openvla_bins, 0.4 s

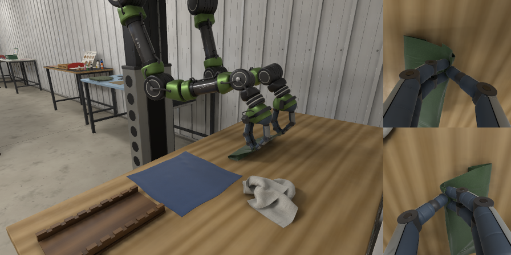R 228 64 855, 1 94 34, -73 -23 65, 0, tips 0 -7 145, 12 5 147, -12 4 147. L 372 11 997, 1 94 34, 78 20 -59, 0, tips 0 7 145, 12 -6 147, -12 -5 147. Base. Camera 1279, -1 -94 -34

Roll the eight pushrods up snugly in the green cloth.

132 149 132 128 128 128 1 128 128 128 128 128 128 128 128 128 132 148 132 128 128 128 0 128 128 128 128 128 128 128 128 128 128 128 128
